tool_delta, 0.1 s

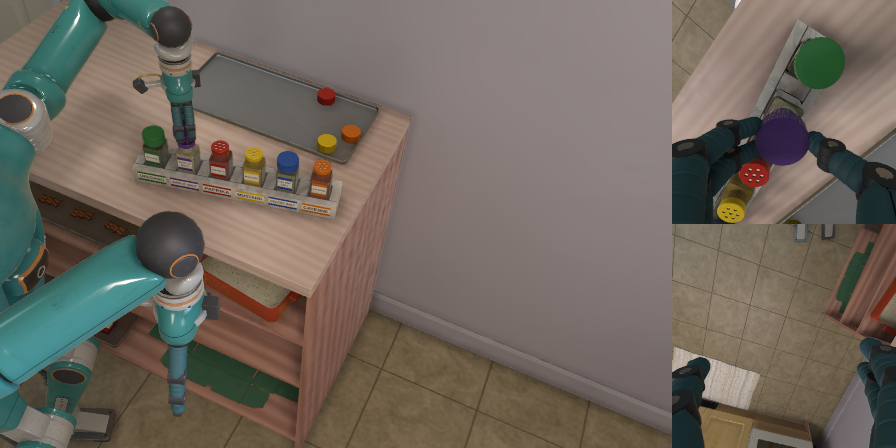R -133 797 440, 0 100 0, 5 0 100, 126, tips 0 -75 146, 12 74 147, -12 74 147. L -241 918 1028, 0 100 0, -26 0 97, 35, tips 0 27 145, 12 -26 147, -12 -26 146. Base. Camera 1947, 6 76 65, 100 -8 0

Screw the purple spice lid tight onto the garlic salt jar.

R500500500 L499500501500500498485t500481493i500516495m500514496 B500500500
